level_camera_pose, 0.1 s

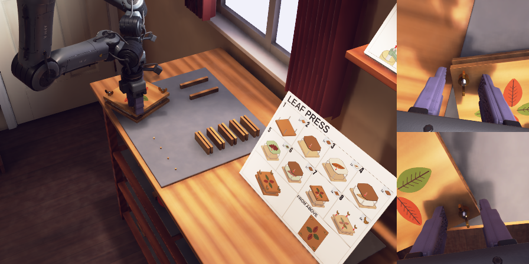R -211 958 1253, 0 100 -1, 54 0 -84, 46. L -229 958 1444, 0 100 0, 54 0 -84, 46. Base. Camera 1024, 0 65 76, 100 -1 0
R447740563500600499554500416046 L443740611500600500554500416046 B500500500

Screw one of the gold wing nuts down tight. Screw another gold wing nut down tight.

R447739563500600500582500443046 L443740611500600500583500444046
